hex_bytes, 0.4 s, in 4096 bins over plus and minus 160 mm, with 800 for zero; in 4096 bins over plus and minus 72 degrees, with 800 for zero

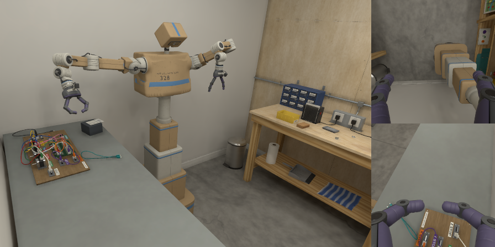R -524 463 1175, 47 79 -41, -61 -5 -79, 25, tips 0 -21 130, 0 21 130. L 262 435 1772, 0 100 0, -80 0 -60, 126, tips 0 75 146, 0 -74 147. Base. Camera 814, 2 38 92, 100 -6 0

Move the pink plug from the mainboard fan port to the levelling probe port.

7DF71E7008398107AFCCF800800800800800800800800800800800800000800800800800800800800800800
